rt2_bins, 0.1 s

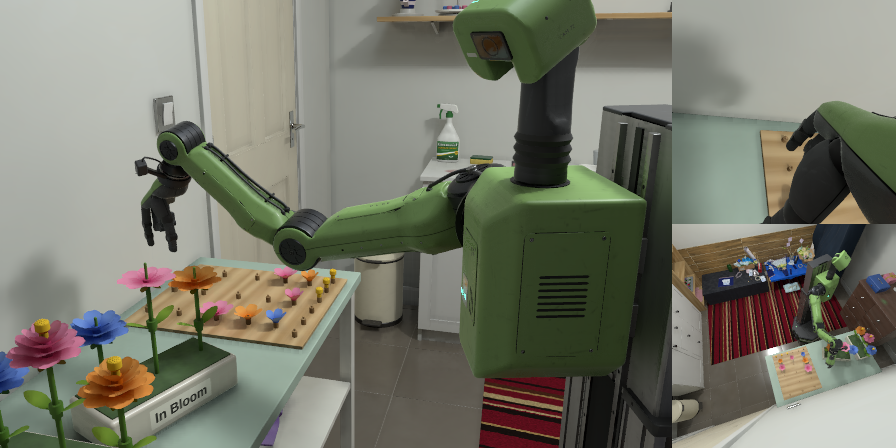R 665 -424 244, -6 13 -99, 66 -74 -14, 57, tips 15 -2 124, 15 97 125, 7 44 74, -10 40 66. Base. Camera 309 716 643, 1 -95 -30, -100 0 -1

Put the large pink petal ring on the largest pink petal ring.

0 123 118 115 126 127 118 104 128 128 128 128 128 128 128 128 128 128 128 128 128 128 128
